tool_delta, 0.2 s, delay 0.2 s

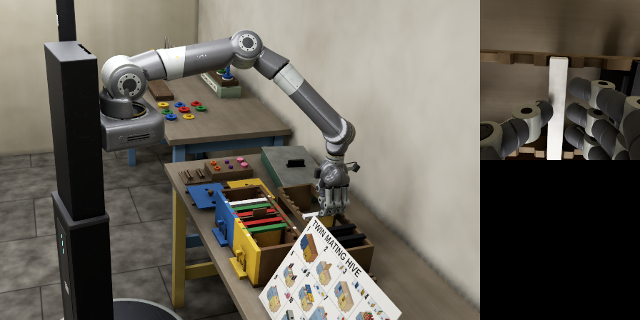R 355 940 1599, 0 100 0, 35 0 -94, 14, tips 0 -20 176, 30 18 178, 0 17 178, -30 18 178. Base. Camera 1083, 3 44 90, 100 -6 0

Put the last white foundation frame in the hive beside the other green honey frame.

R500500500500500500491t500504500i500496500m500495500r500494500 B500500500
